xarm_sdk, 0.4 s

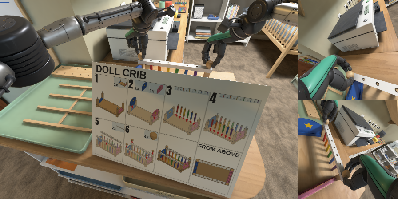R 691 -114 160, -2 0 -100, 83 56 -1, 21, tips 14 29 124, 23 65 125, 6 65 125, -10 40 59, -21 40 53. L 723 172 162, 0 0 -100, -82 -58 -1, 21, tips 15 -30 124, 23 -64 124, 6 -66 125, -9 -40 59, -21 -39 53. Base. Head 11 34. Camera 172 17 453, 68 16 -71, 19 -98 -4
right.set_servo_cartesian([690.6, -113.9, 159.8, -179.2, -0.4, 124.0])
right.set_gripper_position(183)
right.move_thumb(14.4, 29.0, 124.1)
right.move_index(23.4, 64.9, 124.9)
right.move_middle(5.8, 64.5, 125.4)
right.move_ring(-9.6, 40.0, 59.0)
right.move_little(-21.1, 39.9, 53.5)
left.set_servo_cartesian([723.2, 171.9, 162.4, -179.7, 0.0, -54.6])
left.set_gripper_position(183)
left.move_thumb(15.2, -29.5, 123.6)
left.move_index(23.2, -64.4, 124.2)
left.move_middle(6.2, -66.0, 124.6)
left.move_ring(-9.5, -40.2, 59.0)
left.move_little(-20.9, -39.1, 53.4)
base.move(0.0, 0.0, 0.0)
head.move(11.4, 34.3)

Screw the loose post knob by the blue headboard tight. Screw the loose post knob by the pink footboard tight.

right.set_servo_cartesian([690.8, -113.9, 159.4, -179.1, 0.2, 78.5])
right.set_gripper_position(51)
right.move_thumb(15.7, 38.1, 122.1)
right.move_index(22.4, 60.9, 124.0)
right.move_middle(5.8, 58.5, 123.5)
right.move_ring(-10.6, 41.7, 56.7)
right.move_little(-21.1, 40.9, 51.4)
left.set_servo_cartesian([723.2, 173.7, 163.0, -179.4, 0.0, -99.6])
left.set_gripper_position(46)
left.move_thumb(16.3, -44.5, 119.7)
left.move_index(22.4, -59.3, 123.2)
left.move_middle(6.2, -57.8, 122.5)
left.move_ring(-10.4, -41.9, 56.3)
left.move_little(-20.8, -40.1, 52.1)
base.move(0.1, -0.1, 0.0)
